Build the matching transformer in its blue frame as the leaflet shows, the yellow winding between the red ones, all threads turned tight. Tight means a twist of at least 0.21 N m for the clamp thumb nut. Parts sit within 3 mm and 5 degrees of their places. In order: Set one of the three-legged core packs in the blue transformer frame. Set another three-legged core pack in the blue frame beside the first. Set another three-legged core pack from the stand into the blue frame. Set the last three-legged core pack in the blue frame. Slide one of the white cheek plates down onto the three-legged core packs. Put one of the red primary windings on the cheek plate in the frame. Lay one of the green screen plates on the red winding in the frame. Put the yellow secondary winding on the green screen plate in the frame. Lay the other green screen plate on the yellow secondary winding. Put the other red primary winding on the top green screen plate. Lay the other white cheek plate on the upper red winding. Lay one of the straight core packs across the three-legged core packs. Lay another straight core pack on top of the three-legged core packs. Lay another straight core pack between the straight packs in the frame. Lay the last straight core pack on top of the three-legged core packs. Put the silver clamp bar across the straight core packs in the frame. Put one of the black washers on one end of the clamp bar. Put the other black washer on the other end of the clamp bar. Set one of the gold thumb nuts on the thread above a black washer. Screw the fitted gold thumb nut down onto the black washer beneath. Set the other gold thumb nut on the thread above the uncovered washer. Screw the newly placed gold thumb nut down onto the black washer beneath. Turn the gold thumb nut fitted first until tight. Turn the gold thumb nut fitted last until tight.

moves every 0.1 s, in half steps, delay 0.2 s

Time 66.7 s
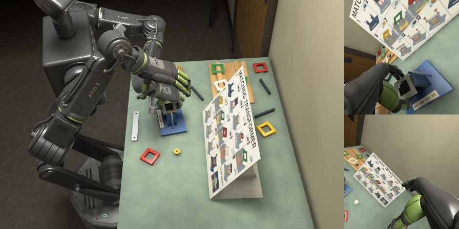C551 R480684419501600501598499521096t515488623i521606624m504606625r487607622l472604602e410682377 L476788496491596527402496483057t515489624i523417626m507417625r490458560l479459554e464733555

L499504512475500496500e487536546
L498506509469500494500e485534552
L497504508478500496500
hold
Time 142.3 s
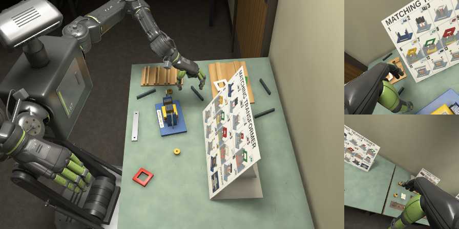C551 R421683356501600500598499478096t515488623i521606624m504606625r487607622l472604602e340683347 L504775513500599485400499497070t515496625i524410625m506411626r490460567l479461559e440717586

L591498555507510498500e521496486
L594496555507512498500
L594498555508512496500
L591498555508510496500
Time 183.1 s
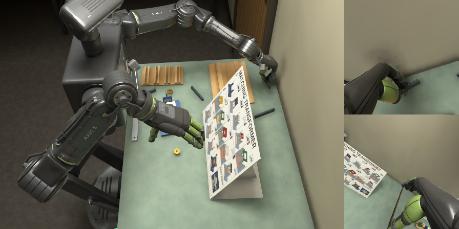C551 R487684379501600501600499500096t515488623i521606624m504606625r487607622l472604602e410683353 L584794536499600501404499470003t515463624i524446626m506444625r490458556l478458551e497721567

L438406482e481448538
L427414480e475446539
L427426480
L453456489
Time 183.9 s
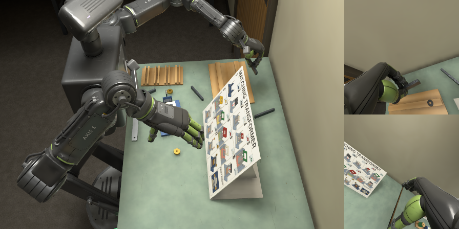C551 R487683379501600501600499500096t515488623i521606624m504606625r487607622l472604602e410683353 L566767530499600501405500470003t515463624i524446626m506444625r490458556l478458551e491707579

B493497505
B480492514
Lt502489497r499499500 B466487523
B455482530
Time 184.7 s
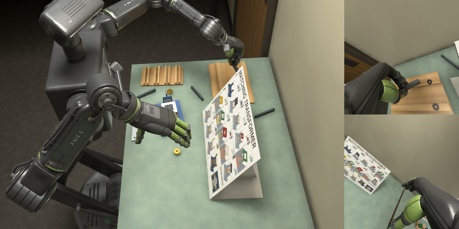C551 R474683378501600501599499510096t515488623i521606624m504606625r487607622l472604602e400683343 L538766536499600501408500461003t515464625i524446626m506444625r490457556l478458551e454706577

B460483528
B472488520
B485494510
hold
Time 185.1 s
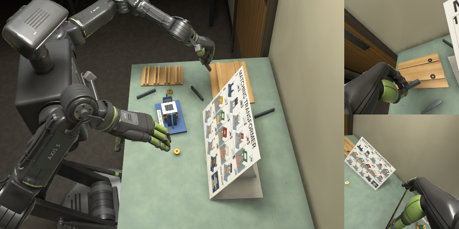C551 R464683375501600501598499520096t515488623i521606624m504606625r487607622l472604602e394683334 L513766538499600501412500452003t515464625i524446626m506444625r490457556l478458551e429707572

hold
hold
hold
hold
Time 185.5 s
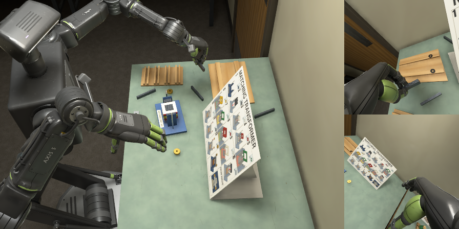C551 R465684376500600501598499521096t515488623i521606624m504606625r487607622l472604602e394682334 L511768539499600500413499451003t515464625i524446626m506445625r490457556l478458551e427707571

hold
hold
hold
hold
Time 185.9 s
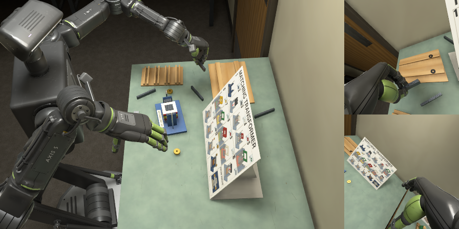C551 R464683375501600501598499521096t515488623i521606624m504606625r487607622l472604602e394683334 L511767539499600501413499451003t515464625i524446626m506445625r490457556l478458551e427707571

L495500496
L484504465498504499500
L474510429500508497500
L480512411500512497500
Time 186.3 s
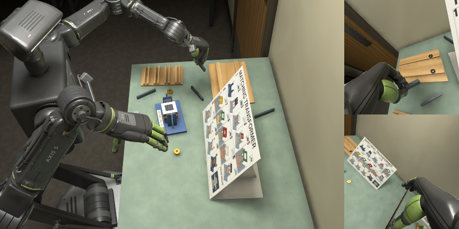C551 R465684375500600501598499521096t515488623i521606624m504606625r487607622l472604602e394683334 L510767538499600500413499451003t515464625i524446626m506444625r490457556l478458551e427707571

L491510407498512496500e531502466
L490510409498514496500
L476510413497514498500
L448508433497514498500
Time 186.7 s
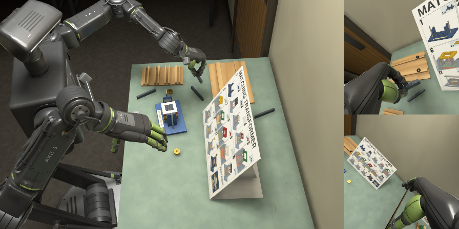C551 R464684375501600501598499521096t515488623i521606624m504606625r487607622l472604602e394683334 L507770519501600500409501459003t515464625i524446626m506445625r490457556l478458551e433708565

L423510453498514496500
L410512469498514496500t503488496m500505498e483502522
L410518473497512498500e484502521
L420530466497512498500
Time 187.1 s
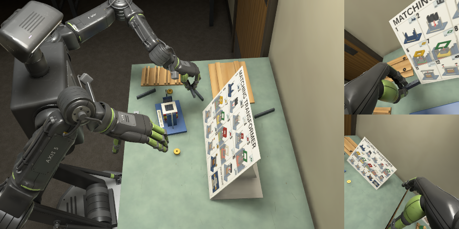C551 R465684375501600501598499521096t515488623i521606624m504606625r487607622l472604602e394682334 L496773505504600498405503469003t515464625i524446626m506445625r490457556l478458551e433710566

L435542460498510499500
L461526472
L485506491499502502500
hold
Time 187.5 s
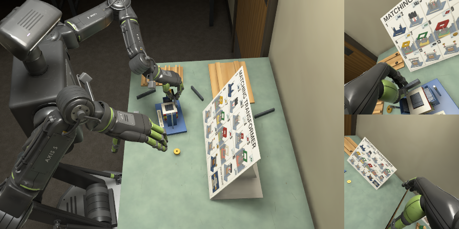C551 R465684375501600501598499521096t515488623i521606624m504606625r487607622l472604602e394683334 L480780498505600496403504476003t516464625i524446626m507444625r490457556l478458551e433714566

hold
hold
hold
L497508500502502501500
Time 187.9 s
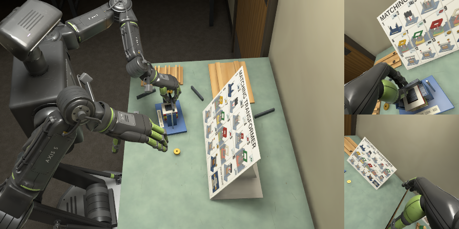C551 R464683375501600501598499521096t515488623i521606624m504606625r487607622l472604602e394682334 L479780497505600496403503477003t516464625i524446626m507444625r490457556l478458551e433714566

L496518499
L496522502502502501500
L499518504
L500512503
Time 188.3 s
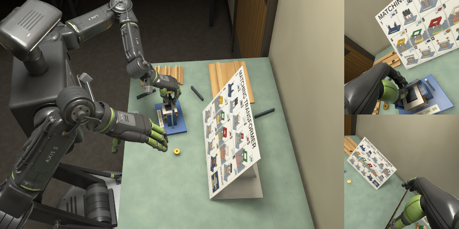C551 R465684375501600501598499521096t515488623i521606624m504606625r487607622l472604602e394683334 L479783497504600496403503478003t516464625i524446626m507444625r490457556l478458551e433716565

L499510502
hold
hold
hold
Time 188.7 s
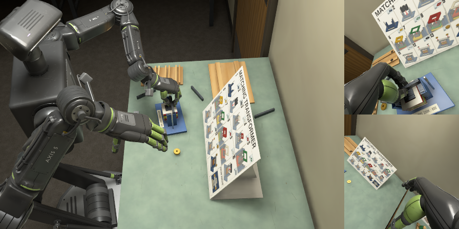C551 R465683375501600501598499521096t515488623i521606624m504606625r487607622l472604602e394682334 L479786497503600497402503478003t516464625i524446626m507444625r490457556l478458551e433717565

L499498502t501494499i499504499m500502499
Lt499500500i500501500m500501500
Lt500502500i500498500m500498500
Lt500504500i500496500m500495500
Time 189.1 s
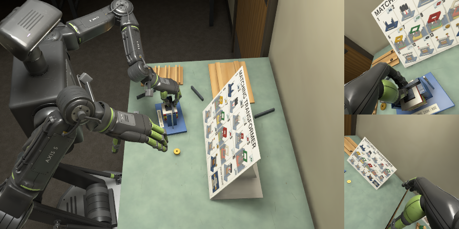C551 R464683375501600501598499521096t515488623i521606624m504606625r487607622l472604602e394682334 L479786497504600497402503478004t515464625i524446627m507444625r490457556l478458551e433717565

Lt500505500i500493499m500493500r500501502l500501501
Lt500504499i500492499m500495500r500502504l501503503
Lt500500499i500496499m500498500r500501503l501502505
Lr500501506
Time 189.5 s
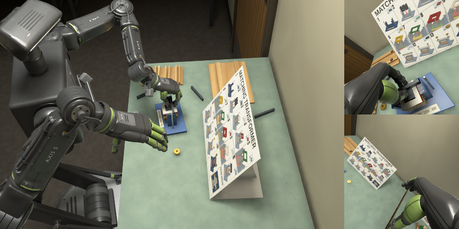C551 R465684375501600501598499521096t515488623i521606624m504606625r487607622l472604602e394682334 L480786497504600497402503478014t515469625i524441626m507439626r490458557l478459551e433717565

L497492500l500500502
L497484500r500501505l500499503
L499468502e502476501
L498454503l500500503e498466503
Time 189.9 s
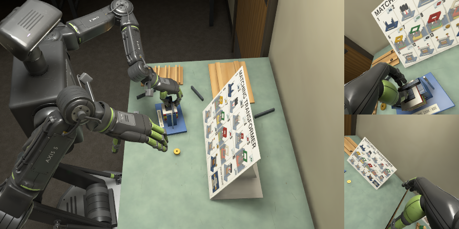C551 R465684375501600501598499521096t515488623i521606624m504606625r487607622l472604602e394682334 L479785497504600497402503478015t515468624i524438625m507438626r490459563l478461556e433717565

L487452513500506500500t500502500i500499500m500499500r500500501
L473460532500516500500
L463474545502526501500l501500501
L463482545502534501500
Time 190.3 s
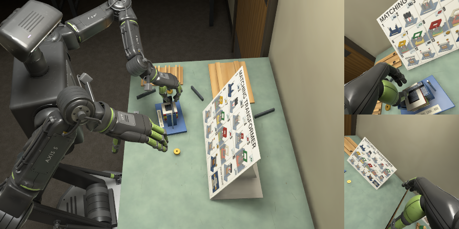C551 R465684375501600501598499521096t515488623i521606624m504606625r487607622l472604602e394682334 L478776499503600497402503481016t515469624i524438625m507438626r490460566l478461559e429710570

L465484542502536501500
L465484539502536501500e427484550
L466486537502536501500e425486545
L468490538502538501500e424490540
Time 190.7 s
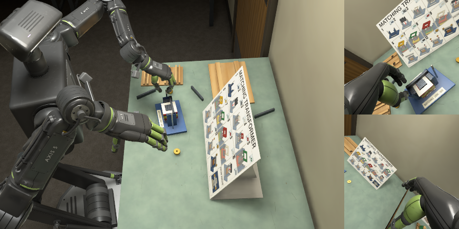C551 R464683376501600501598499521096t515488623i521606624m504606625r487607622l472604602e394683334 L471773508502600497400502505018t515470624i524437625m507437626r490460566l479461560e414708582

L467498540502538501500
L467504540500536500500
L466514537502536501500
L470522535502538501500
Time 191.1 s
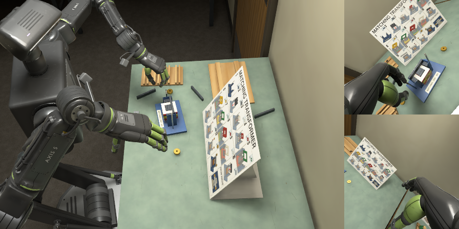C551 R464683375501600501598499520096t515488623i521606624m504606625r487607622l472604602e394683334 L464771516500600497405501533018t515470624i524437625m507437626r490460566l479461560e398707589

L474530533502538501500
L477534530503536500500
L476536527503536500500
L478538526503538500500
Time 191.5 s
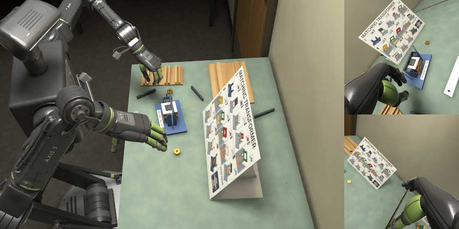C551 R464683375501600501598499521096t515488623i521606624m504606625r487607622l472604602e394683334 L457777523499600498418500557018t515470624i524437625m507437626r490460566l479461560e387709592

L478540526501538498500
L479538524501538498500
L478542526503534500500
L475548529503532500500
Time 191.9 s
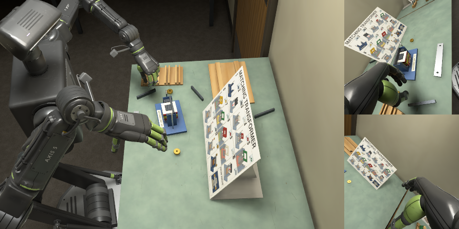C551 R464683375501600501598499521096t515488623i521606624m504606625r487607622l472604602e394683334 L453785528499600499436500577018t515470624i524437625m507437626r490460566l479461560e384712593

L479540524500524500500
L490520513
hold
hold
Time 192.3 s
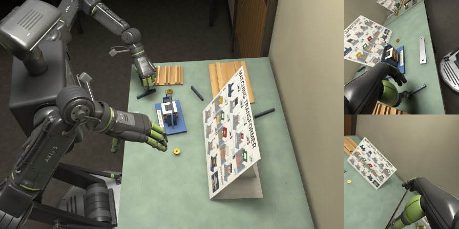C551 R464683376501600501598499521096t515488623i521606624m504606625r487607622l472604602e394683334 L448794533499600499452500588018t515470624i524437625m507437626r490460566l479461560e383714593

hold
hold
L498524499
L498546499
L498548499502500501500
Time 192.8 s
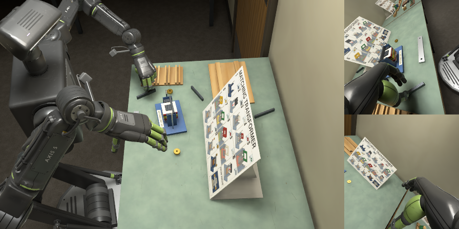C551 R464683375501600501598499521096t515488623i521606624m504606625r487607622l472604602e394683334 L449796533499600499452500588018t515470624i524437625m507437626r490460566l479461560e383715593

L498536499e520506497
L497524500e515502497
L499514502
L500506500
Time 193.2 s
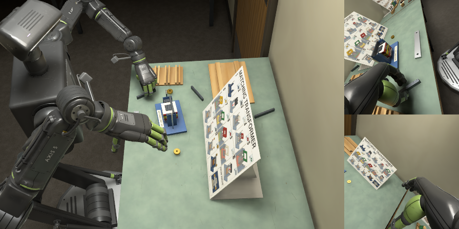C551 R464684375500600501598499521096t515488623i521606624m504606625r487607622l472604602e394683334 L448804533498600500452499588018t515470624i524437625m507437626r490460566l479461560e387717592

hold
hold
Lt500496500i500505500m499506500
hold
Lt500496500i500505500m500506500
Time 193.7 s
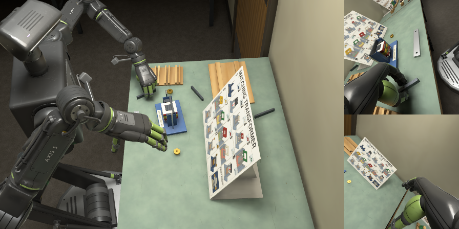C551 R464683375501600501598499521096t515488623i521606624m504606625r487607622l472604602e394683334 L448805533498600500452499588018t515470624i524437625m507437626r490460566l479461560e388717592

Lt500496501i500505500m500506500
Lt500497500i500505500m500506500
Lt500496500i500506500m500501499
Lt500497499i500502500m500502499
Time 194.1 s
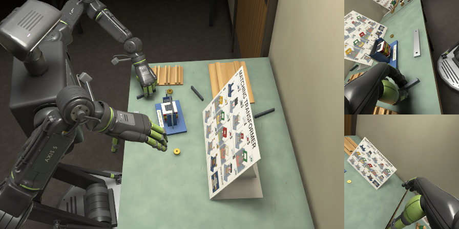C551 R464683375501600501598499521096t515488623i521606624m504606625r487607622l472604602e394683334 L448805533498600500452499588006t515465625i524444626m506444626r490460566l479461560e388717592

Lt500492498i499502499m500504498r500500499l500500499
Lt501488496i498504497m500506497r500500497l500500497
Ll501500497
Lt501488496i499505498m499506497r500500497
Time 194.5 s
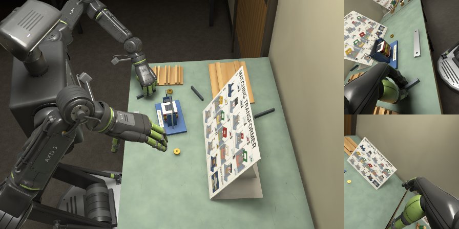C551 R464683375501600501598499521096t515488623i521606624m504606625r487607622l472604602e394683334 L448805533498600500452499588004t515465625i524445626m507446626r490460566l479461559e388717592

L500494500r500500497l501499498
L500488500l500500498
L500478500i499506498r500500497l500500498
L497470500r500500497l500500498
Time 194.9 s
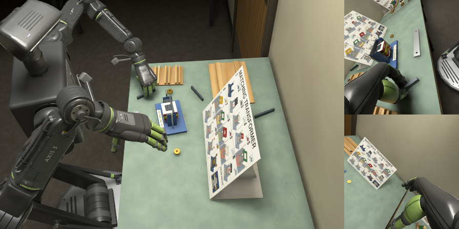C551 R464683375501600501598499521096t515488623i521606624m504606625r487607622l472604602e394683334 L448805533498600500452499588003t515464624i524445625m506446625r490460562l479460556e388717592

L497458500
L498454499r500499497l500499498
L498468499
hold
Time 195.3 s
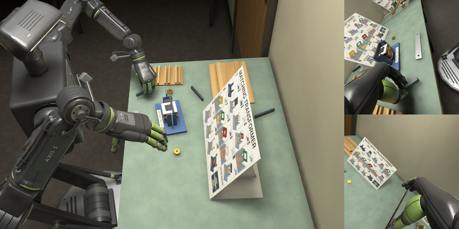C551 R464683375501600501598499521096t515488623i521606624m504606625r487607622l472604602e394683334 L448798533499600500452499588003t515464624i524445625m506446625r490460559l479460553e384715593

Lr500499499l500499498
hold
L499498502
Lm500506498r500499499
L505484494500494500500
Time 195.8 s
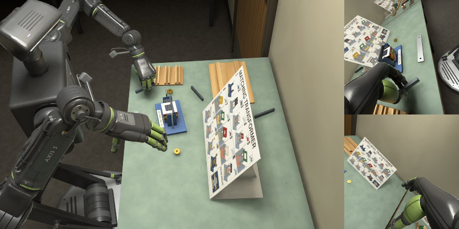C551 R464683375501600501598499521096t515488623i521606624m504606625r487607622l472604602e394683334 L448795533498600500452499588003t515464624i524445625m506446625r490459557l478458551e384714593

L512458481500486500500
L517442475500476500500
L517440475500470500500
L517444475499468502500e507480498
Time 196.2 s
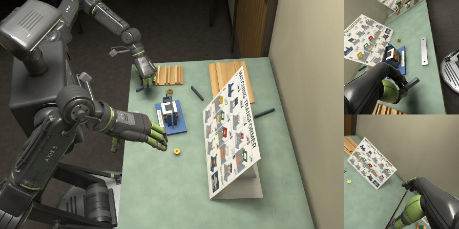C551 R464683376501600501598499521096t515488623i521606624m504606625r487607622l472604602e394683334 L450788530498600500444499583003t515464624i524445625m507446626r490458556l478458551e384713593

L518446473499466502500e515476497
L519448472499466502500e522478494
L522452469497466500500e529478492
L524456465497466500500
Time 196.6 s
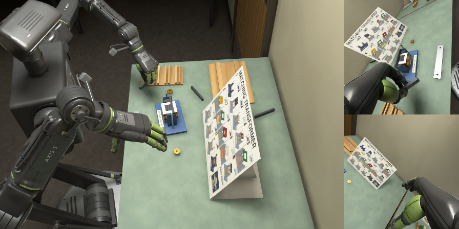C551 R464683375501600501598499520096t515488623i521606624m504606625r487607622l472604602e394682334 L455777524498600500426498567003t515464624i524445625m507446626r490458556l478458551e386708592

L525458461497466500500
L527464458499466502500
L529472456499466502500
L531480453497466500500
